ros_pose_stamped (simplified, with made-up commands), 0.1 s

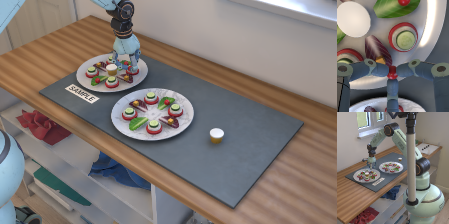R 574 -52 64, 10 1 -99, 61 -79 6, 14, tips 0 -16 133, 12 7 133, -13 7 133. Base. Camera -258 -955 829, 59 51 -63, 64 -76 -2
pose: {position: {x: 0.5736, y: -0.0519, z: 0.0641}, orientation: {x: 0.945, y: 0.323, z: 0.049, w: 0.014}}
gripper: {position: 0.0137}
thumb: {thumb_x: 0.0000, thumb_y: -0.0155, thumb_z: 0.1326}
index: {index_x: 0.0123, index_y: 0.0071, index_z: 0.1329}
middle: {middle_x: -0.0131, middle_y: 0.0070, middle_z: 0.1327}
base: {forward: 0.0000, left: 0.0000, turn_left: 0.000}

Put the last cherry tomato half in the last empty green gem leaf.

pose: {position: {x: 0.5330, y: -0.0974, z: 0.0634}, orientation: {x: 0.951, y: 0.307, z: 0.043, w: 0.017}}
gripper: {position: 0.0000}
thumb: {thumb_x: 0.0000, thumb_y: -0.0133, thumb_z: 0.1310}
index: {index_x: 0.0075, index_y: 0.0044, index_z: 0.1295}
middle: {middle_x: -0.0093, middle_y: 0.0052, middle_z: 0.1301}
base: {forward: 0.0000, left: -0.0002, turn_left: 0.000}
